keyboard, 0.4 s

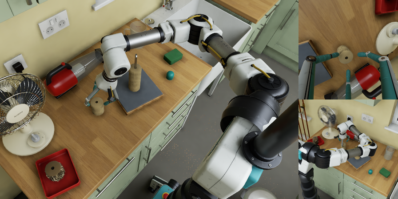R -156 896 587, -34 94 8, -91 -35 22, 72, tips 0 -42 200, 37 21 199, -36 21 200. Camera 995, 7 83 56, 100 -9 0

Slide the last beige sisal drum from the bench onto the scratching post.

> f39 x1
